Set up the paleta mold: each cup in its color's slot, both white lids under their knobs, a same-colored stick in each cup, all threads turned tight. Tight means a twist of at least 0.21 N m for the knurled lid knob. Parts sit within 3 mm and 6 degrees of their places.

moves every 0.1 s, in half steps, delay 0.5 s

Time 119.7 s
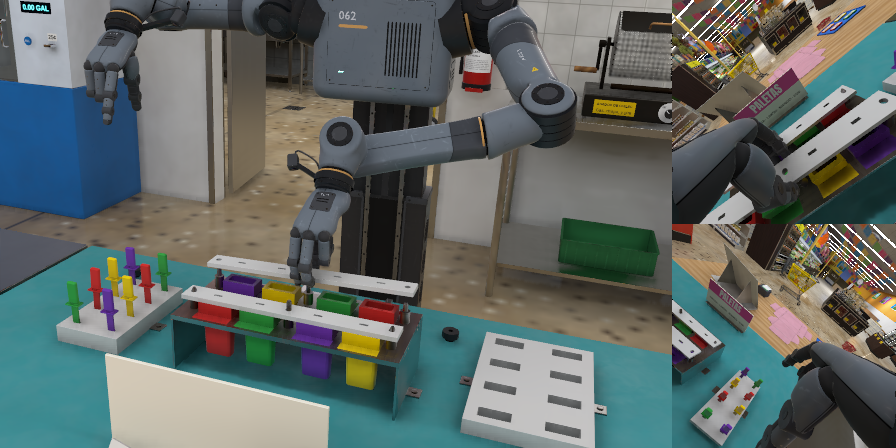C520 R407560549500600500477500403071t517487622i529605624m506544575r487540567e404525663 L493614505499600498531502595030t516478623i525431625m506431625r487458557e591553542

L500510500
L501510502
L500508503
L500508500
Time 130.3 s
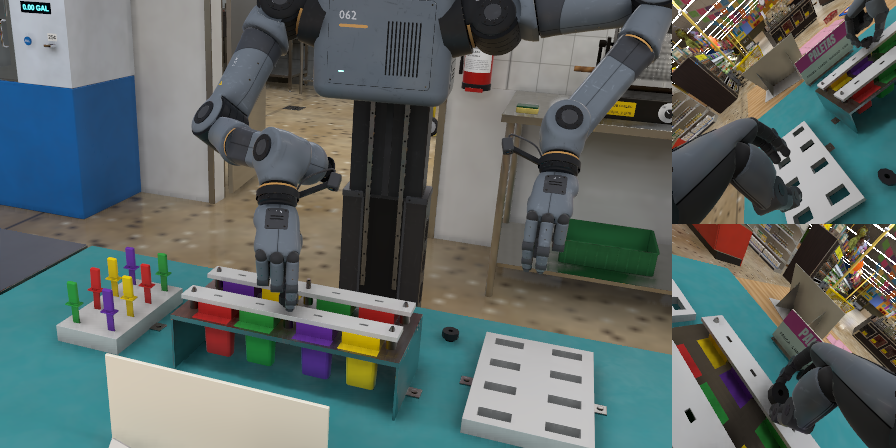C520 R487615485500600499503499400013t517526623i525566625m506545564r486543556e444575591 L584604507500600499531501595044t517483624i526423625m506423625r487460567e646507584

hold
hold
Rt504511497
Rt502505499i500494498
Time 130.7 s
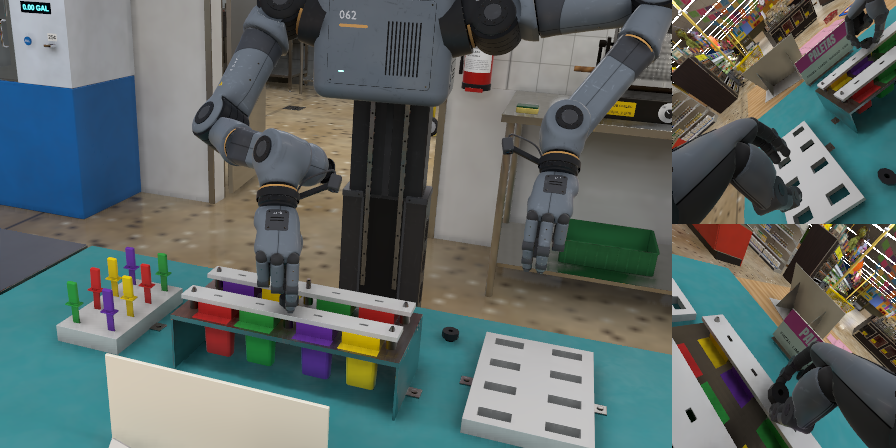C520 R487615485500600499503499400013t517526624i525566625m506545564r486543556e444575591 L584604507500600499531501595044t517483624i526423625m506423625r487460567e646507584

Rt499500500i500501500
Rt500499500
Rt500499500i500502500
Rt500498500i500502500
Rt500497500i500503500
Rt500496500i500504500m500499504r500498504
Rm500500506r500499505
Rt500499500m500500506r500499505
R500498500m500500506r500499506
Rm500499505
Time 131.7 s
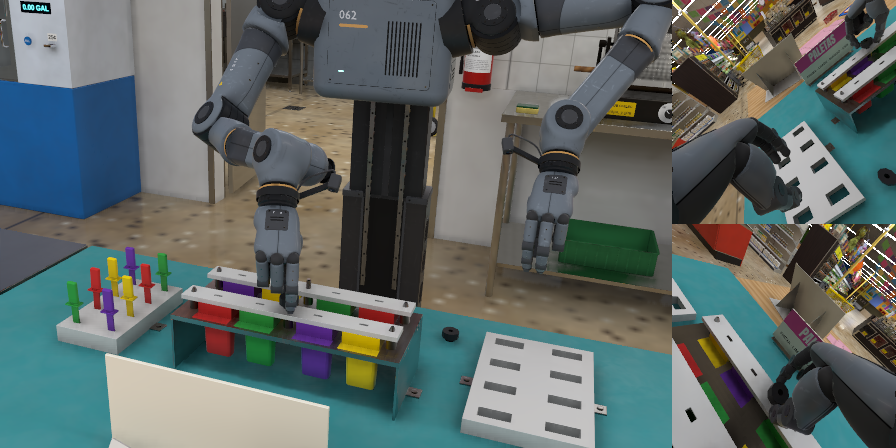C520 R487615485500600499503499400017t517523624i525569625m506545564r486543556e444575591 L584604507500600499531501595044t517483624i526423625m506423625r487460567e646507584

Rr500499504
R496498508
R492496519m500500501
R482496525
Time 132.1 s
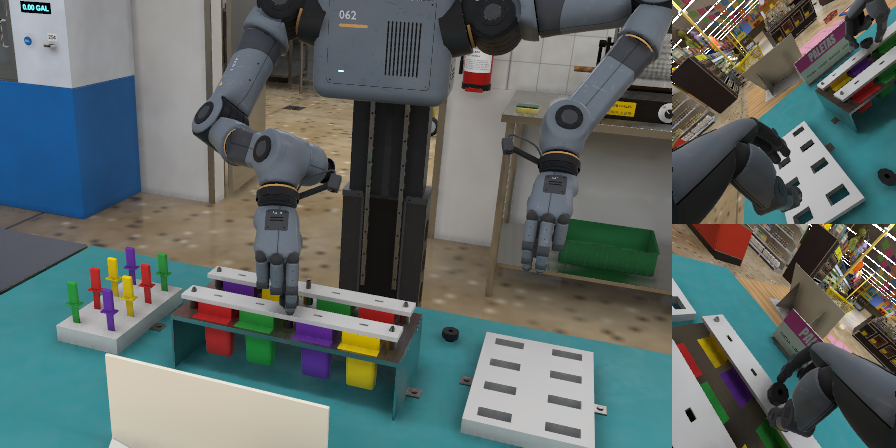C520 R487615485500600499503499400021t517520624i526572625m506544571r487541563e444575591 L584604507500600499531501595044t517483624i526423625m506423625r487460567e646507584

R468498524
R469500528i499494499
R484502537i499492499
R508502538i499491499
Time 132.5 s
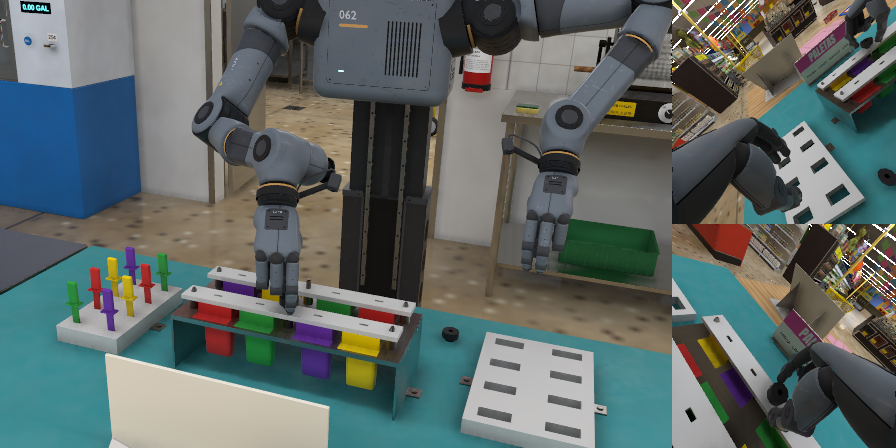C520 R486614486500600499503499400021t517521624i526572625m506543574r487540566e443576592 L584604507500600499531501595044t517483624i526423625m506423625r487460567e646507584

R531502532i499491499
R545500514
R550502495
R539502475i500503500 L503502497
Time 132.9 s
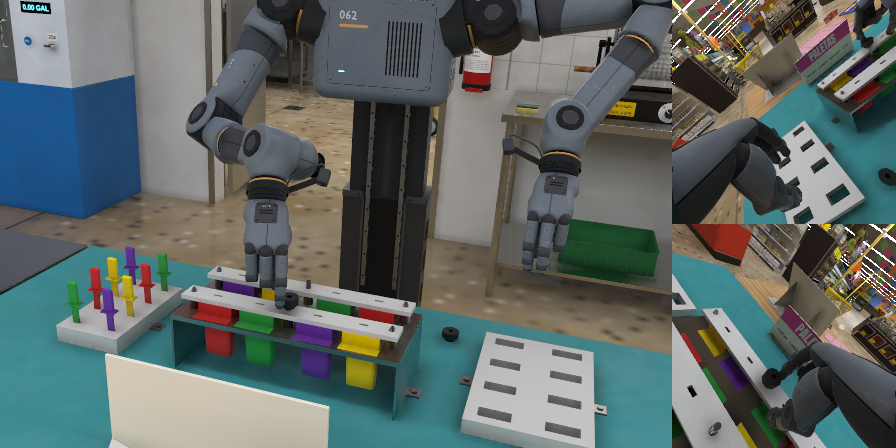C520 R481614491500600499503499400024t517521624i526578626m506544575r487540566e439577598 L584604507500600499531501595044t517483624i526423625m506423625r487460567e646507584

R518502465501498502500i500504500
R489502465i500507501
R467502473i500506501
R451500488i501507502
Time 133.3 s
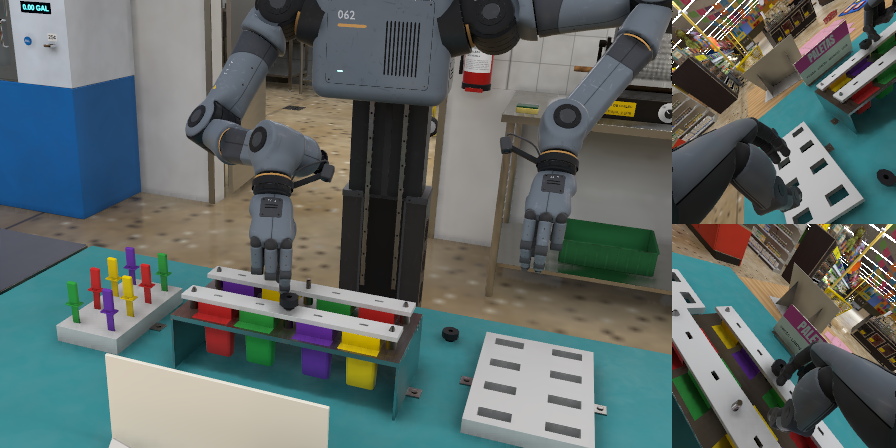C520 R486614496500600499503499400018t517521624i525566624m506544575r487540566e441579599 L583603508500600499531501595044t517483624i526423625m506423625r487460567e646507584

R438502504i500504501 L494498499
R452504524
R475504539i499493499 L491498502
R504500540i499492499 L498498504
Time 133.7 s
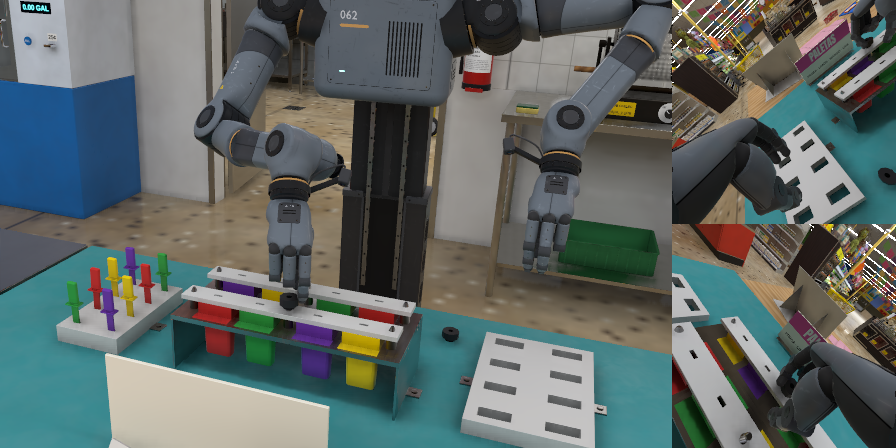C520 R490614489500600499505499400020t517521624i526570624m506544575r487540566e444577593 L585604507500600499530501595044t517483624i526423625m506423625r487460567e646507584

R534498529i499494499e502508512 L507500505
R547500510i500498500e512504495 L508500501
R550502492e523500481 L506502498
R538504474
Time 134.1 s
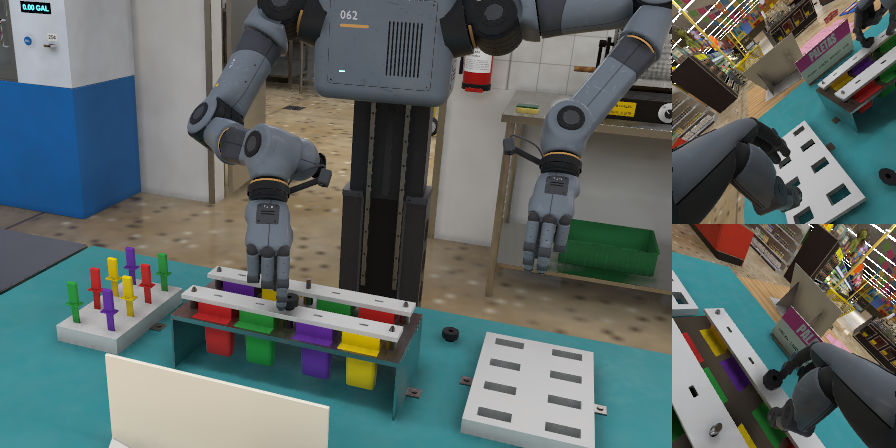C520 R481614491500600499504499400024t517521624i526579626m506544575r487540566e439577598 L583604507500600499531501595044t517483624i526423625m506423625r487460567e646507584

R516504463i500506501
R491502464i501508501
R469500471i500506501
R451500488i500506501 L496498501
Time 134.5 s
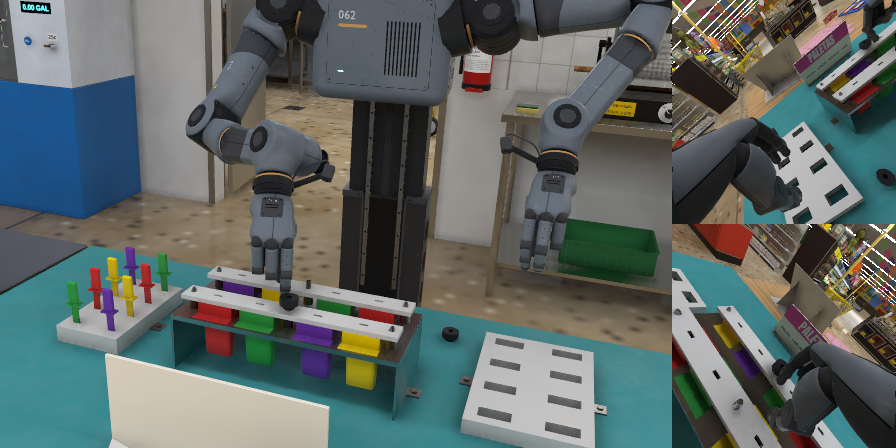C520 R486614496500600499503499400018t517521624i525567624m506544575r487540566e441579599 L584603508500600498531501595044t517483624i526423625m506423625r487460567e646507584

R445502506
R455502524500502500500i500497500 L493498501
R476502537i499493499
R505500537i499492499
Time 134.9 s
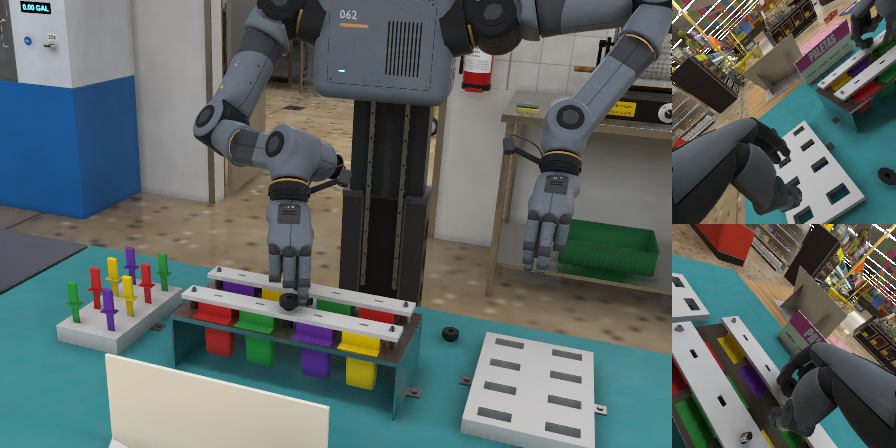C520 R490614490500600499505499400020t517521624i526571625m506544575r487540566e444577593 L585604507500600499531501595044t517483624i526423625m506423625r487460567e646507584

R534498529i499493499 L504500502
R546498512
R552500494i500498500 L506502501
R542502476i500503500
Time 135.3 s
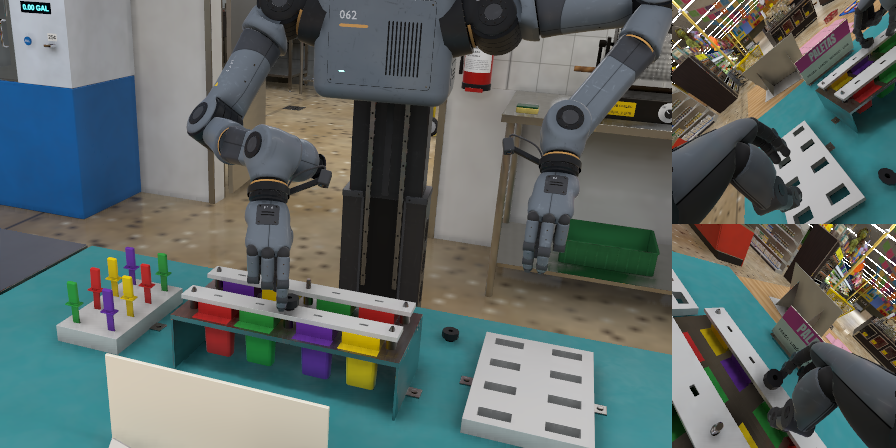C520 R481615491500600499504499400024t517521624i526580626m506544575r487540566e439577598 L583604507500600499531501595044t517483624i526423625m506423625r487460567e646507584

R521504462i500505501
R492502462i500506501
R467502473i500506501
R451500488 L494498499
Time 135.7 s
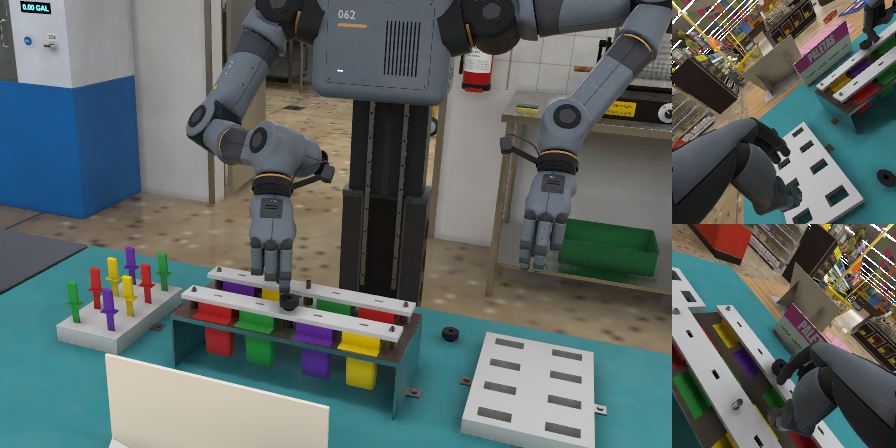C520 R486614496500600499503499400018t517521624i525567624m506544575r487540566e441579599 L583603507500600498531501595044t517483624i526423625m506423625r487460567e646507584

R443500506i500502500
R456502525e467500527
R476502537i499493500 L496498501
R505500537i499492500
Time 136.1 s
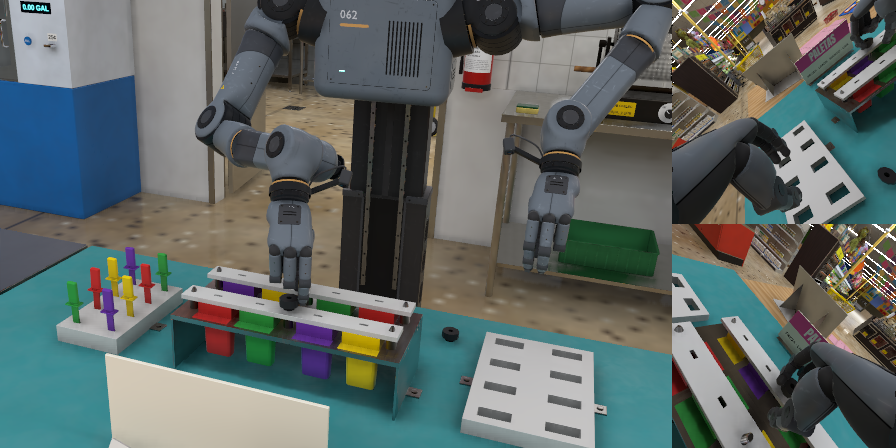C520 R490615490500600499504499400019t517521624i526570625m506544575r487540566e444577593 L585604507500600499531501595044t517483624i526423625m506423625r487460567e646507584

R531500531i499492499 L504498502
R547500513i499495499 L507500502
R555502494
R542502476i500503501 L504502499
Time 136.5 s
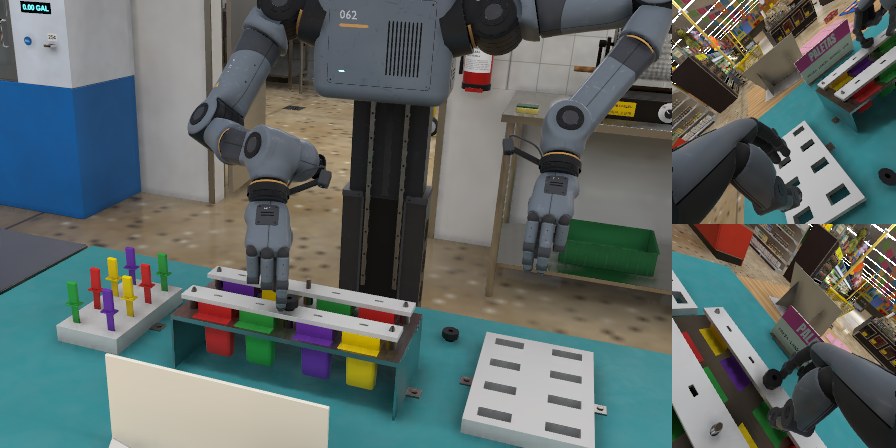C520 R480615492500600499504499400024t517521624i526578625m506544575r487540566e438577598 L583604507500600499531501595044t517483624i526423625m506423625r487460567e646507584

R519502463i500506501
R491502464i501507501
R467500473i500507501 L496500498
R451500488
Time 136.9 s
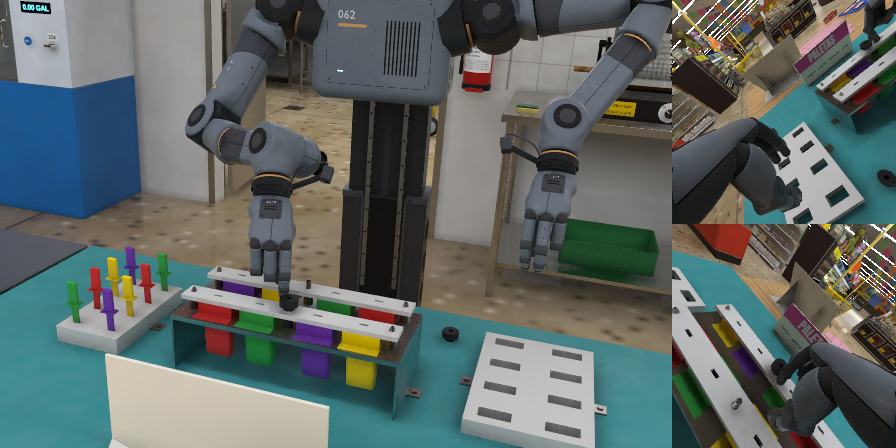C520 R486615496500600499503499400018t517521624i525566624m506544575r487540566e441579599 L583603508500600498531501595044t517483624i526423625m506423625r487460567e646507584

R443502506i500503500
R455502524i500497500 L493498501
R476502537i499493499 L493498501
R505500537i499492499
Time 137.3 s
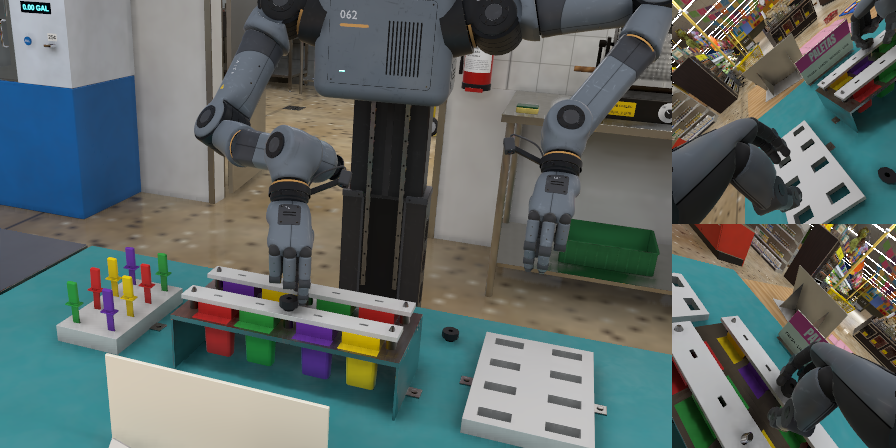C520 R490615490500600499505499400019t517521624i526569624m506544575r487540566e444577593 L585604507500600499531501595044t517483624i526423625m506423625r487460567e646507584

R533500530i499493499 L505500503
R546500512
R552500494 L506502501
R541502477
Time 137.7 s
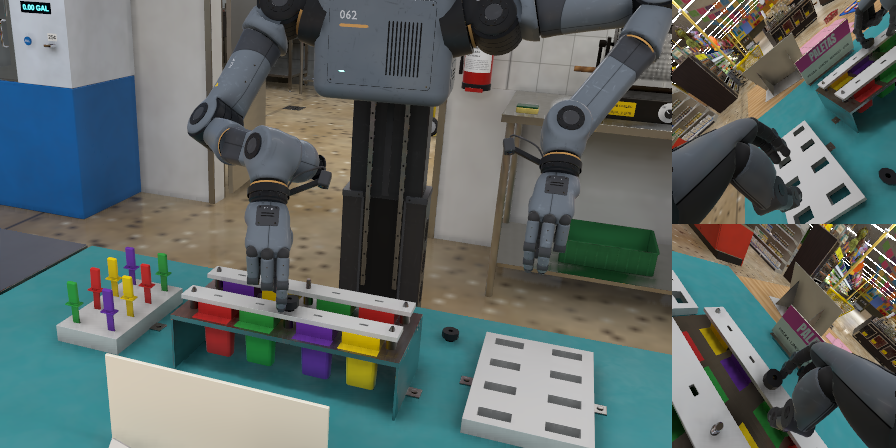C520 R481615491500600499504499400024t517521624i526579626m506544575r487540566e439577598 L583604507500600499531501595044t517483624i526423625m506423625r487460567e646507584

R519502463i500506501
R492502462i500507502
R467502470i501508502e489484483
R462502482i500507501 L494498499
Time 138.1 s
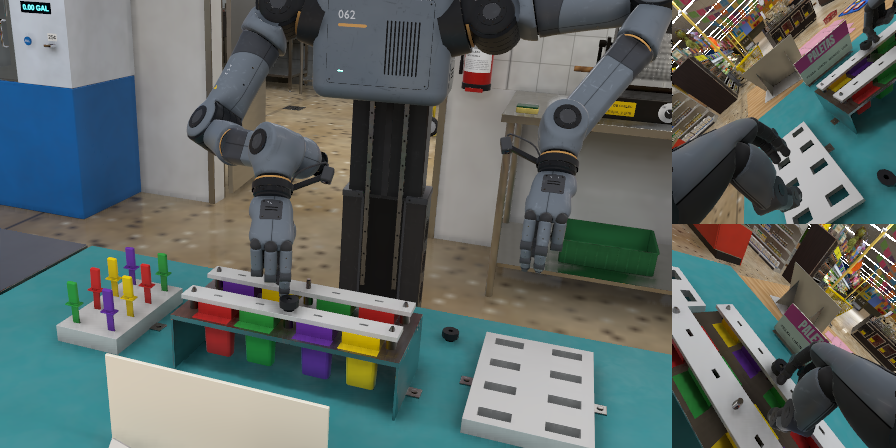C520 R486615496500600499503499400018t517521624i525566624m506544575r487540566e442579599 L583603508500600498531501595044t517483624i526423625m506423625r487460567e646507584

R470502491
R484502500 L493498501
R491500502i500496500
hold
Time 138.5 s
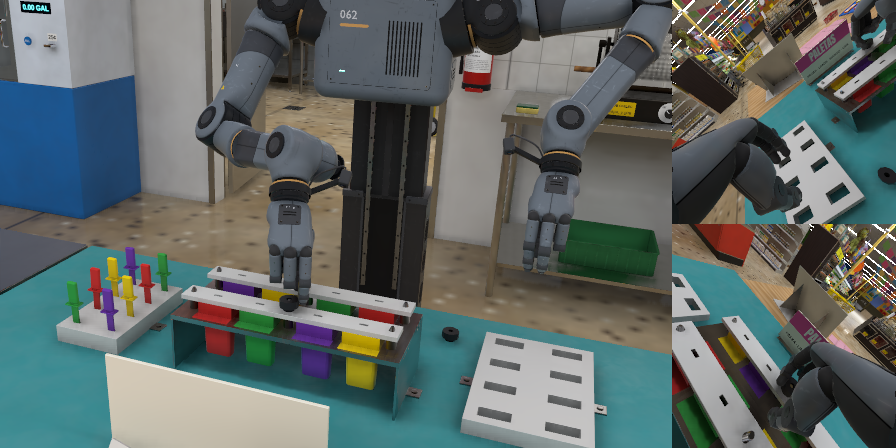C520 R490615489500600499505499400021t517521624i526572625m506544575r487540566e444577593 L585604507500600499530501595044t517483624i526423625m506423625r487460567e646507584

Ri499493499
R493500504i499492499 L501498502
R478500511i499491499
R465500521i499490499
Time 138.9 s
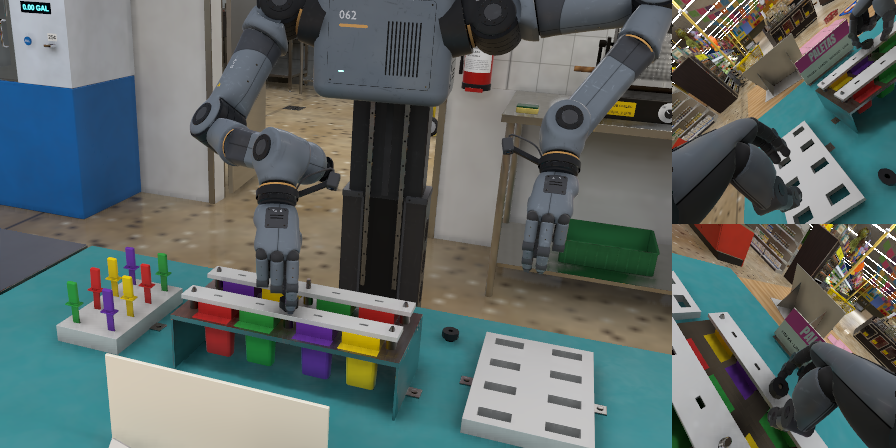C520 R486615488500600499504499400024t517521624i526578626m506544575r487540566e442576593 L583604507500600499531501595044t517483624i526423625m506423625r487460567e646507584

R475500533i499489498
R496500539i499488498
R521500535
R539500522
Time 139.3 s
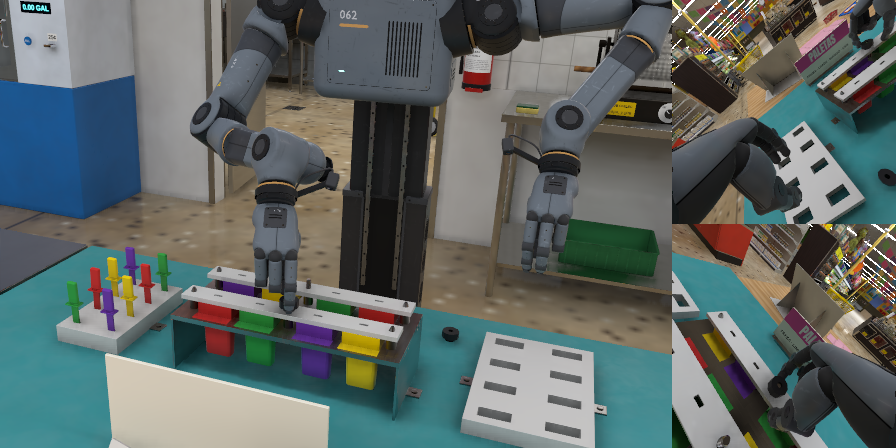C520 R485615488500600499504499400024t517521624i526578626m506544575r487540566e441576594 L584604507500600499531501595044t517483624i526423625m506423625r487460567e646507584

R547500500i500503501 L504502499
R540502483i500506501
R520502468i500507501
R500500462i500506501
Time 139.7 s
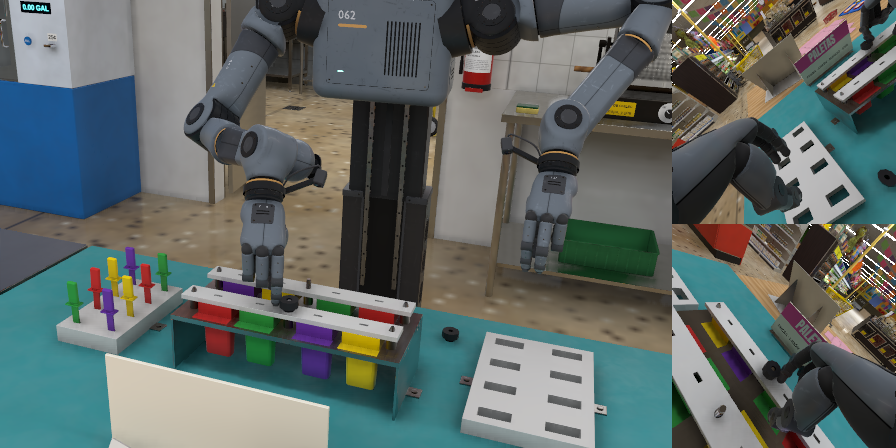C520 R481615494500600499503499400019t517521624i525568624m506544575r487540566e439578600 L583603507500600499531501595044t517483624i526423625m506423625r487460567e646507584

R480498454i501508501 L497500500
R473498455i501508501
R475498469i501510501
R487502490i500502500 L495500497
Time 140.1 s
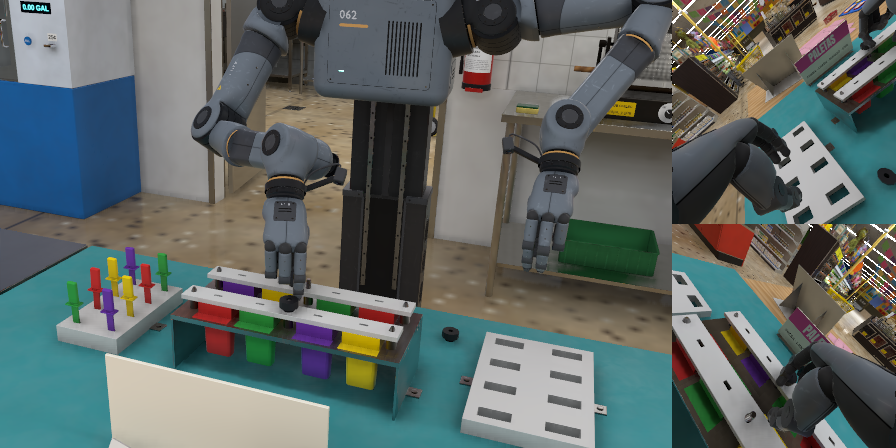C520 R490615494500600499504499400018t517521624i525567624m506544575r487540566e444578596 L584604507500600499531501595044t517483624i526423625m506423625r487460567e646507584

Ri500498500
R501498502i500497500 L503498503
R504498502500500500500
Ri500499500
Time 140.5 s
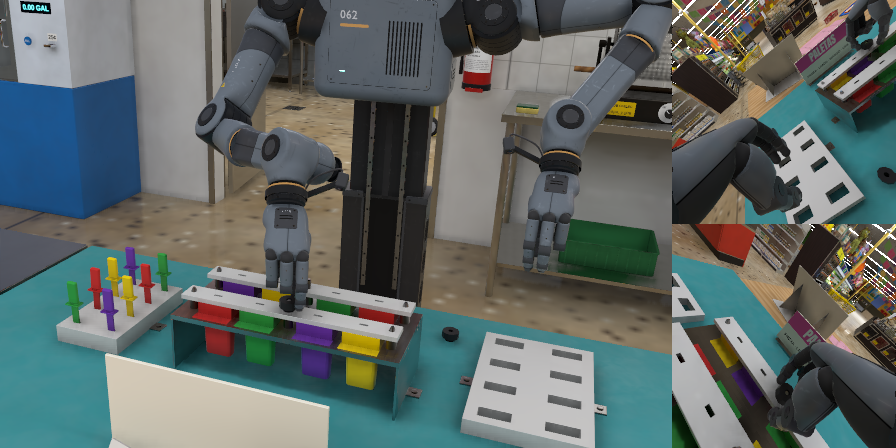C520 R488615486500600499504499400021t517521624i526574625m506544575r487540566e445575591 L584604508500600499531501595044t517483624i526423625m506423625r487460567e646507584

Rt500504500i499496500
R497500500500502500500t500505500i499495500
Rt500505500i499495500
R501500502500502500500t500504500i499494500
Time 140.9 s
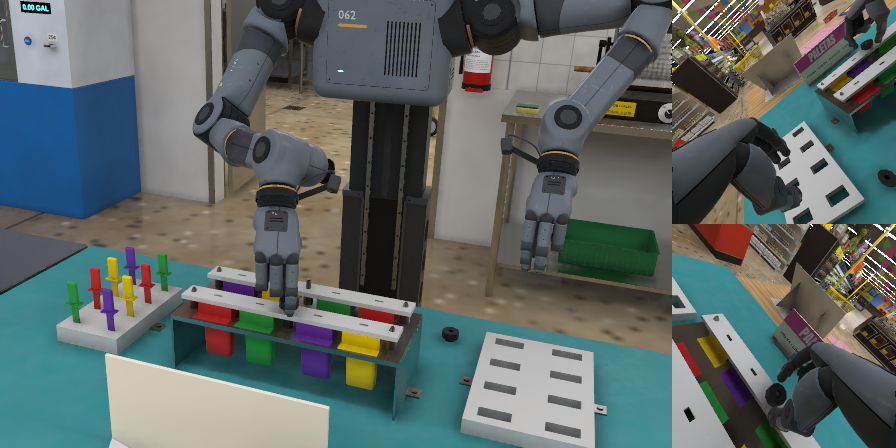C520 R487615485500600499504499400021t517521624i526573625m506544575r487540566e445575591 L584603507500600499531501595044t517483624i526423625m506423625r487460567e646507584

R501500502500504500500t500499500i499494500
R500500500500504500500t500502499i500497499
R500500500500506500500t501514496i499487495m500500498r500500498
R500500500500512500500t503525492i498477490m500500497r500500497
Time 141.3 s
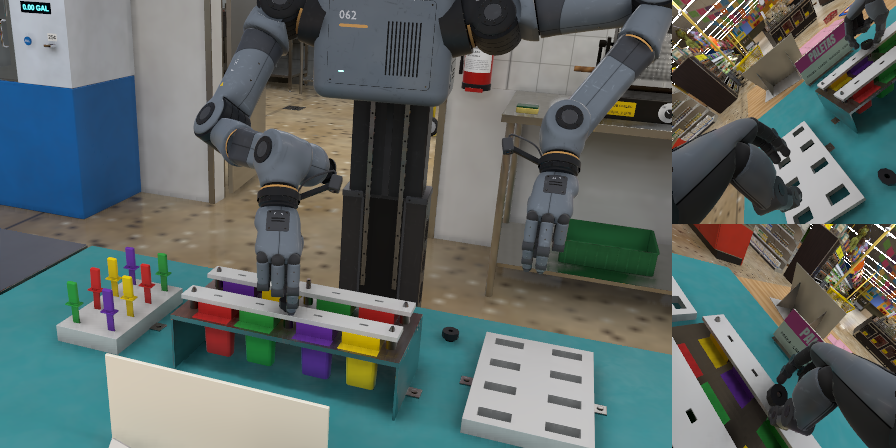C520 R487615485500600500503500400015t517524624i525568625m506544575r487540566e445576591 L584604507500600499531501595044t517483624i526423625m506423625r487460567e646507584

R501498502500518500500t504530489i498473488m500500497r500500497
R500498503500524500500t504529490m500500497r500500497
R498498501500530500500m500500497r500500497
R498498501500532500500t506528490m500500497r500500497
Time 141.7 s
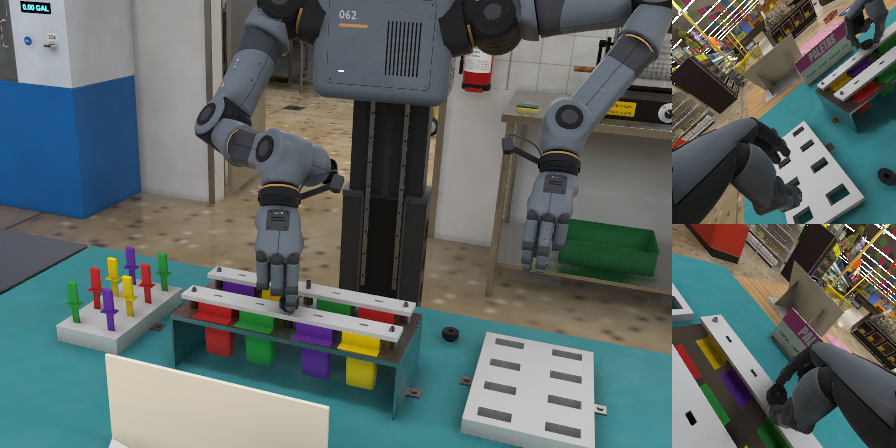C520 R487615485500600499500499400013t516525623i525565625m506544574r487540566e446576591 L584604507500600499531501595044t517483624i526423625m506423625r487460567e646507584

R498498501498532501500t508528490m500500497r500500497
R497498503498532501500e518500490
R497498503500532500500t511528491m500500497r500501498
R497498503501534502500e512490483
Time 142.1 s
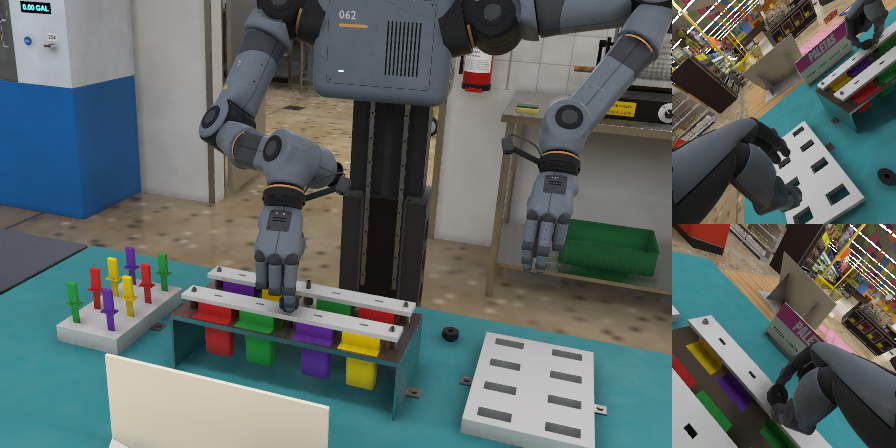C520 R487615485500600500482500402010t513528623i525564624m506544570r487540562e450577591 L584604507500600499531501595044t517483624i526423625m506423625r487460567e646507584

R497498503501534502500t512527490m500500497r500501498e505484478
R497498503500534500500e505482478
R497498503500532500500e506484479
R497498503500524500500t513527490i498474488m500501499r500501499
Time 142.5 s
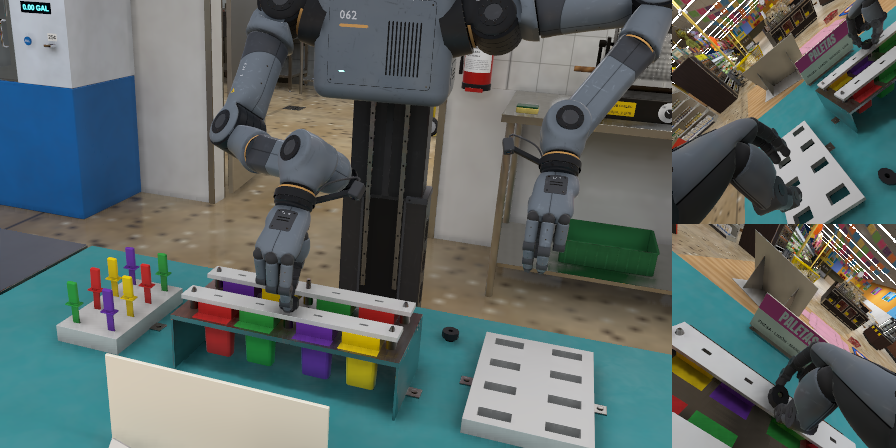C520 R488615485500600499462499407009t511528622i525563624m506544567r487540559e454578589 L584604507500600499531501595044t517483624i526423625m506423625r487460567e646507584

R497498503500516500500e503490487
R497498503500512500500
R497498503500512500500
R497498503500512500500t515527490e504492489
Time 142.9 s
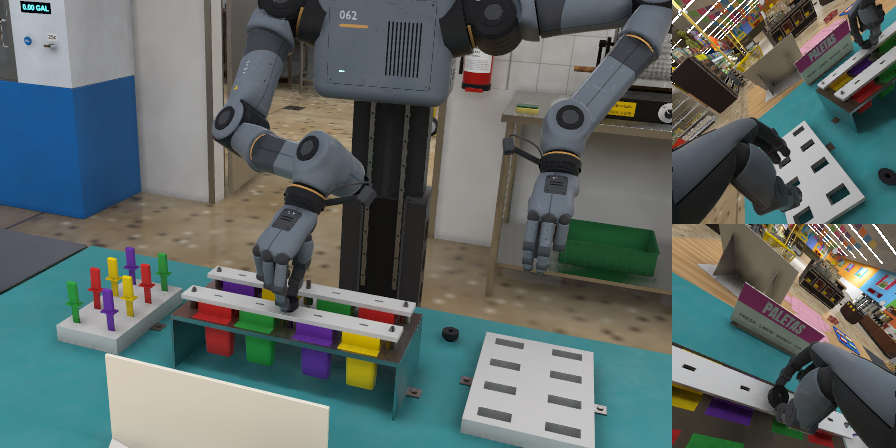C520 R488615486500600499441499419008t511529622i525563624m506544564r487542557e455574585 L584604507500600499531501595044t517483624i526423625m506423625r487460567e646507584

R497498503501512502500
R497498503501512502500
R498500501500498500500
hold
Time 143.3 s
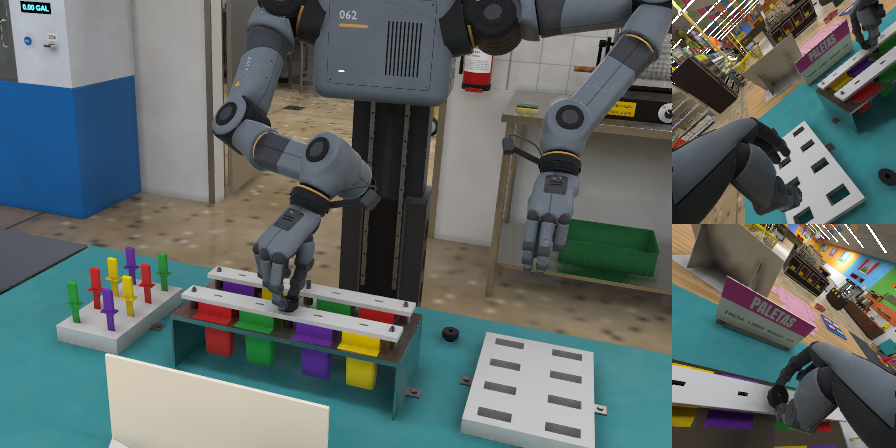C520 R487615486500600499433499426009t511529622i525563624m506545563r486542556e456573583 L584604507500600499531501595044t517483624i526423625m506423625r487460567e646507584

Rt516528489
hold
hold
Li500499500
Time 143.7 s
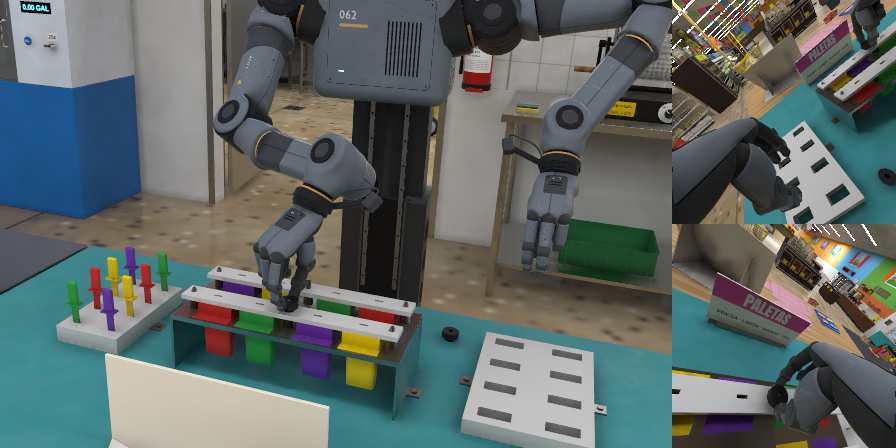C520 R487615486499600499428499431009t511528623i525563624m506545563r486542556e457572582 L584604507500600499531501595044t517483624i526423625m506423625r487460567e646507584

Lt500505501i501494501m500506497
Lt499514501i501485501m500519485
Lt500522500i502481500m500529468
Lt501522498i502482498m500523461
Lt500516497i501486497m500512471
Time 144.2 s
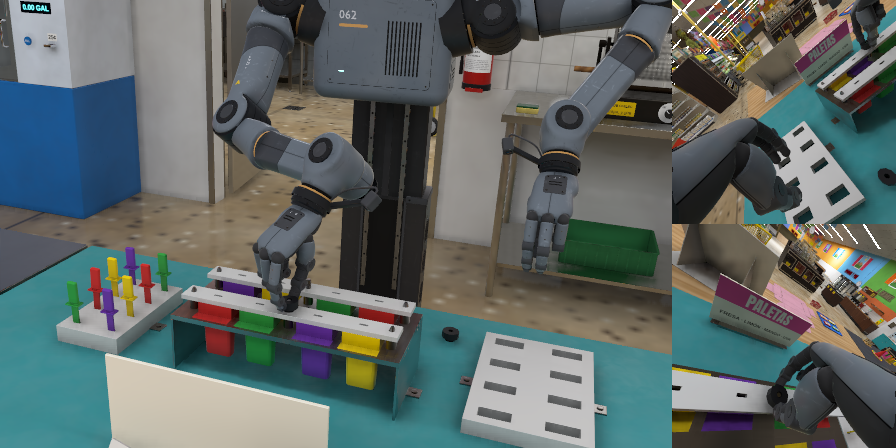C520 R487615486499600499431499428009t513528623i525563624m506545563r486542556e456572582 L584604507500600499531501595044t517483624i526423625m506423625r487460567e646507584

Rt516529489i498473488 Lt500508498m500503487
Lm500502493
Lm500500495
Rt510519494i498482493 L498502501t500497501i499509502
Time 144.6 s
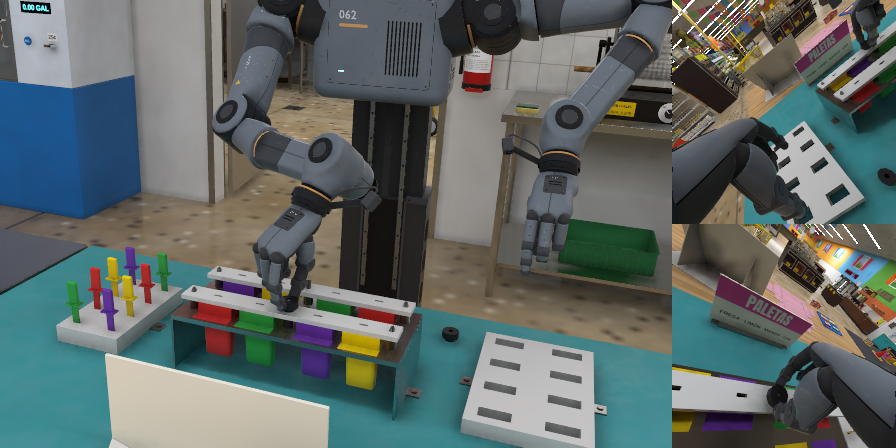C520 R487615486499600499431499428009t513528623i525563624m506545563r486542556e456572582 L584604507500600499531501595061t517505624i528402626m506453592r487460567e646507584

Rt502505499i499495499 L489508506500498500500t500491502i499515502m500500499
R500498500t500499500i500501500 L479520512500494500500t500489502i499515501
Rt500499500i500501500 L464534522500490500500t500489501i499511500
R500494500t501498500i500502500 L450546531500486500500t500489500i499510500
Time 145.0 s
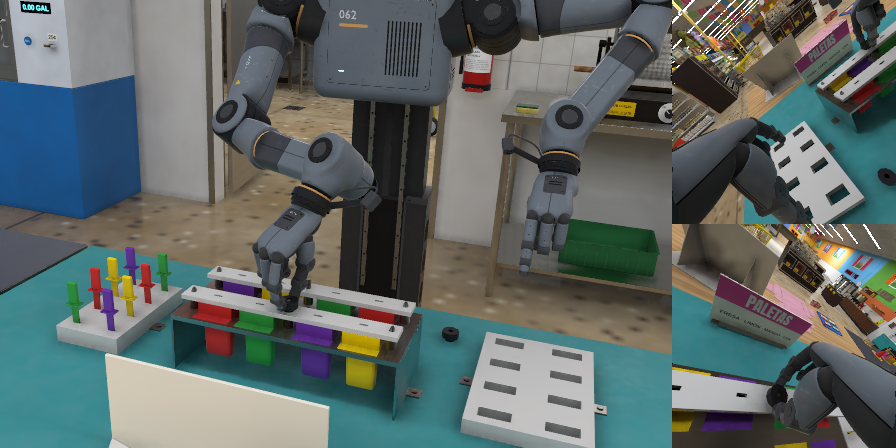C520 R487615486499600499431499428010t513528623i525564624m506545563r486542556e456572582 L584604507500600499531501595071t517513622i529395623m506456575r487460567e646507584

R500484500t501498500i500502500 L440554537500482500500t500490500i499511500
R500476503t502493500i501507500m500499503r500499503 L436560539500482500500t500490500i499509500
R495470507500498500500t503491500i501509500m500499507r500499505 L440562537500482500500t500490500i500505500
R486470517m500499507r500499505 L445566534500484500500t500496500
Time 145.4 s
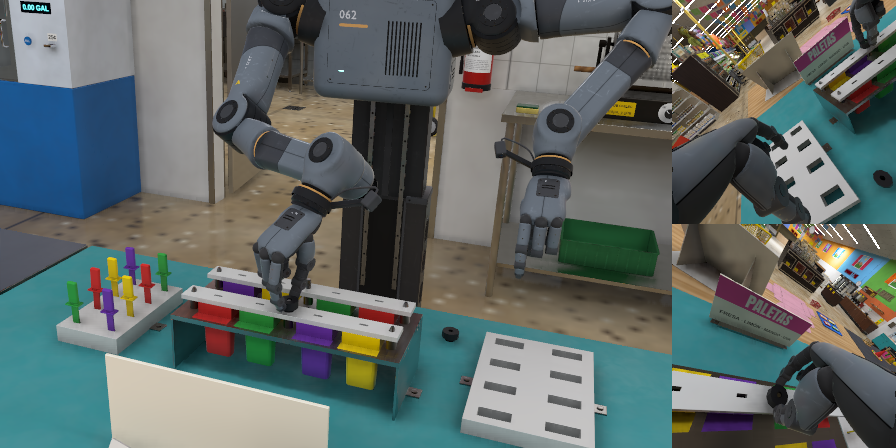C520 R487615486499600499430499428013t512526623i525566625m506545563r486542556e456572582 L580608510500600499527501596051t517501624i527412625m506456575r487460567e646512582

R465472539500494500500t502497500m500500506r500499506 L453568531500488500500t500496499i499509498m500500499r500500499
R447476559500490500500m500500505r500499505 L463568525500490500500t500501500i500501500m500500499r500500501e471574487
R436480573500486500500t501500501r500499504 L474560516499492498500t500497500i500498500m500499500r500500501
R432488579502486499500e423514576 L485550510m500500501
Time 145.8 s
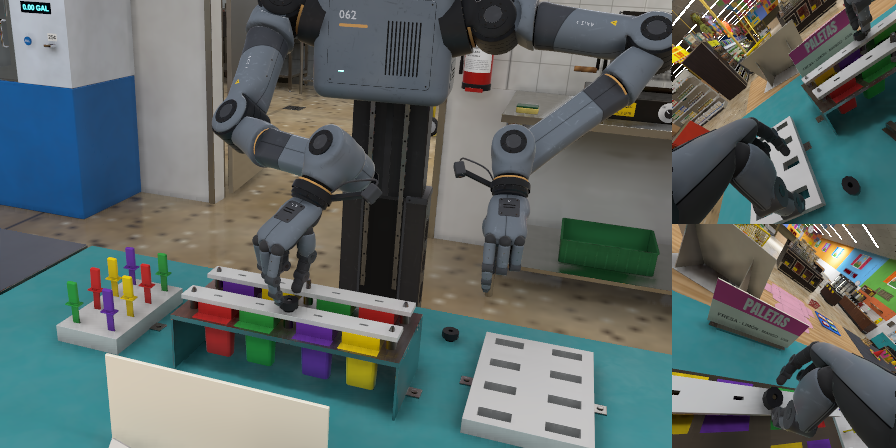C520 R487611486500600499430499428022t514519623i526572625m506544567r487542559e455572582 L567620517500600499514501599033t517489624i526423625m506456575r487460567e644531576

R431494580503486500500r500500501 L494536505
R433498579503486500500 L498522501
R434500580503486500500 L503510500
R432500581500486500500
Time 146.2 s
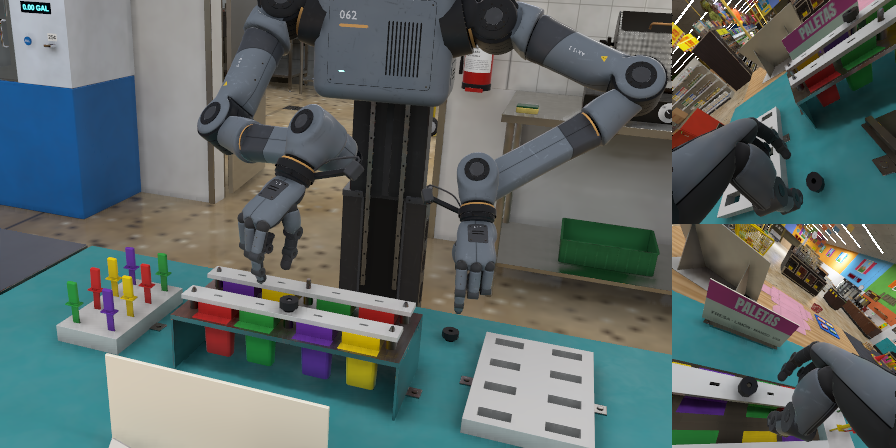C520 R475605500500600498436498423027t516516623i526576625m506543574r487540566e443576592 L558636523500600499505501600029t517485624i526425625m506456575r487460567e638547573

R431500580500486500500e439476602 L500500500
R431502580503486500500
R430502578503488500500
R430502578500488500500
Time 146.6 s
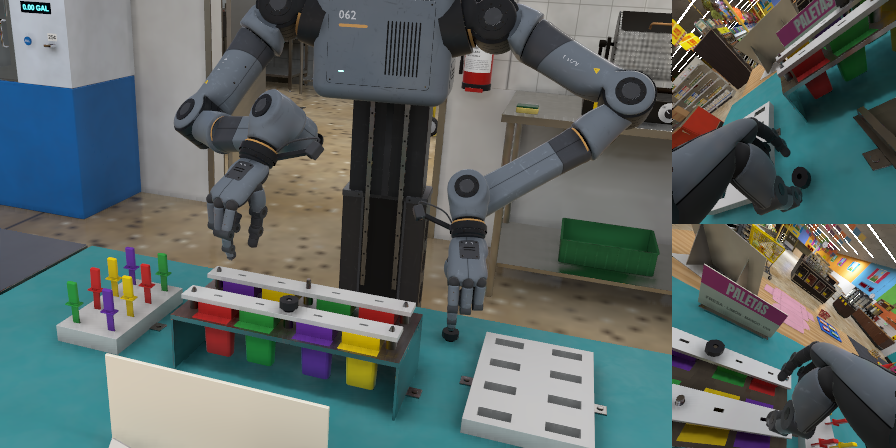C520 R462605514500600499444499417027t516516624i526576625m506543574r487540566e428577611 L558640523500600499505501600027t517484624i526424625m506456575r487460567e636551573

R433502579500486500500
R434500580502486499500
R434500577502486499500
R439502571501488502500
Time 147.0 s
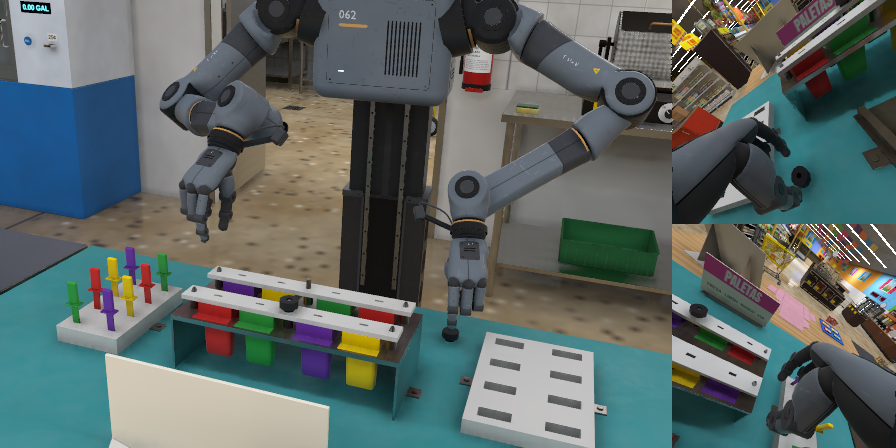C520 R447605531500600499452499412027t516516624i526576625m506543574r487540566e417571634 L558640523500600499505501600027t517484624i526424625m506456575r487460567e636551573

R449502557501490502500
R460502546500492500500e503448554
R471500531500494500500
R482500520
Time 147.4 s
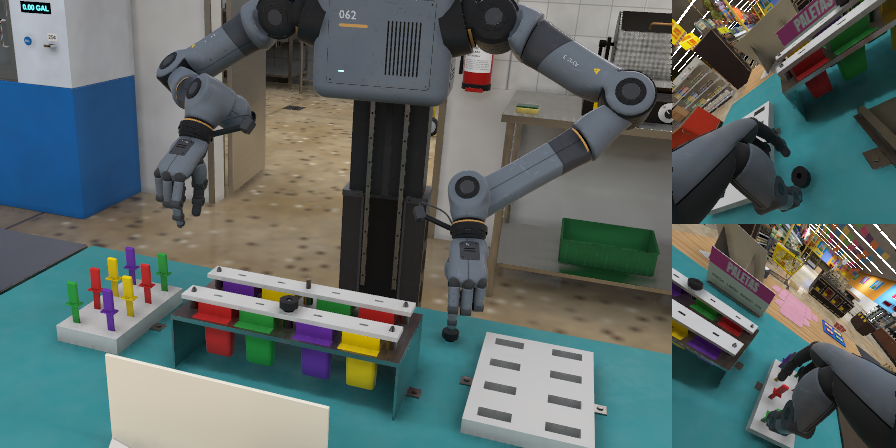C520 R432605548501600499462499408027t516516624i526576625m506543574r487540566e411556658 L558640523500600499505501600027t517484624i526424625m506456575r487460567e636551573

hold
hold
hold
hold
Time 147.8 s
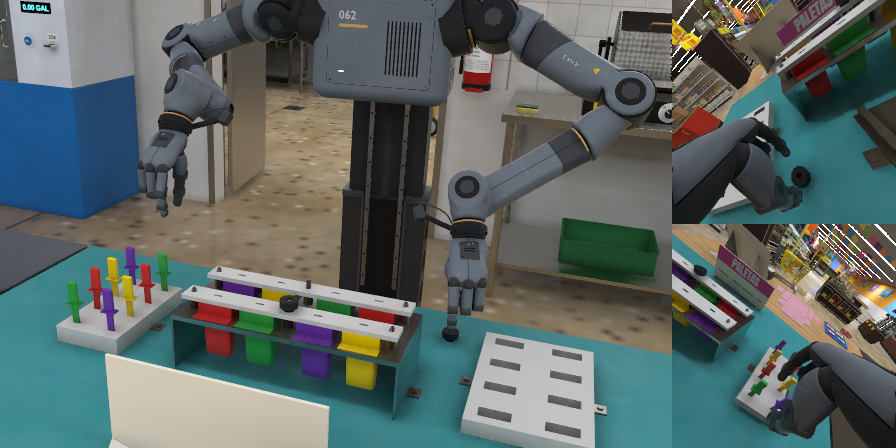C520 R423605559501600499468499405027t516516624i526576625m506543574r487540566e411545670 L558640523500600499505501600027t517484624i526424625m506456575r487460567e636551573

hold
hold
hold
L498500501
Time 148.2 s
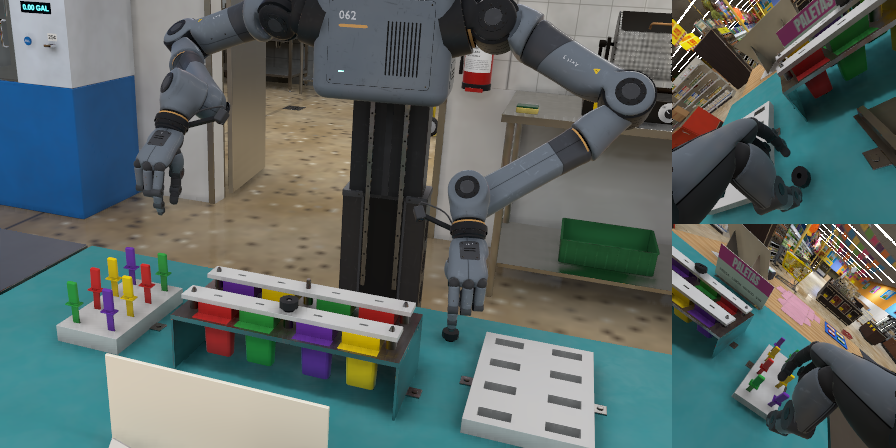C520 R422605559500600499468499405027t516516624i526576625m506543574r487540566e412544672 L558640523500600499505501600027t517484624i526424625m506456575r487460567e636551573

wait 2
L499510498501500502500
L497520500
L497528500
L500530500t500497500i500503500
L500526500t500494500i500505500
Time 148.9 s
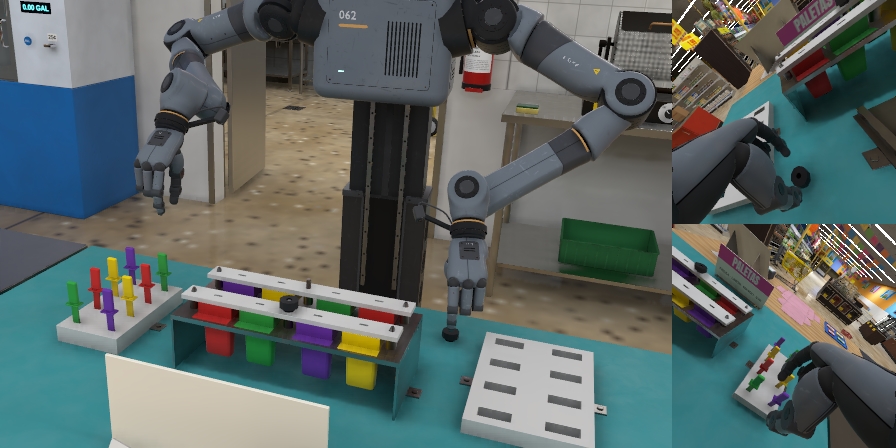C520 R422605559500600499468499405027t516516624i526576625m506543574r487540566e412544671 L558640523500600499505501600027t517484624i526424625m506456575r487460567e636551573

L501520502
Lt500495500i500505500
Lt500496500i500505500
Lt500495500i500505500
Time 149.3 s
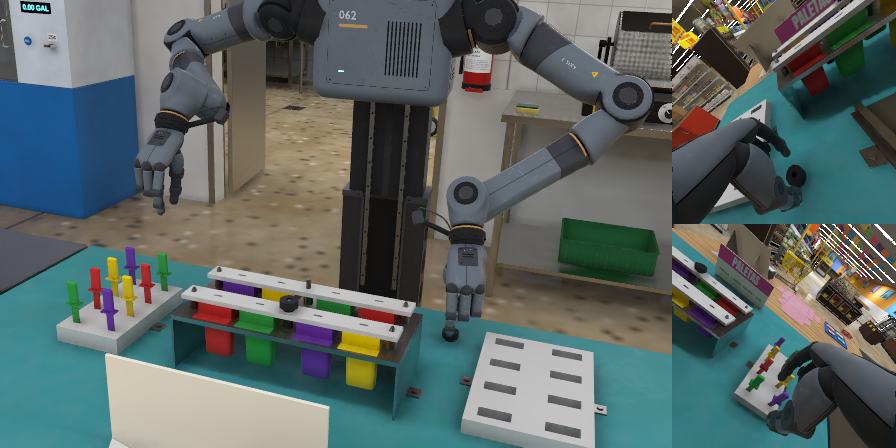C520 R422605559500600499468499405027t516516624i526576625m506543574r487540566e412544671 L557645523500600500505500600026t517483624i526424625m506456575r487460567e635555574

Lt500495500i500505500
Lt500499500i500501500
Lt500495499i500505499m500500499r500500499
Lt500490497i499509497m500500497r500500497
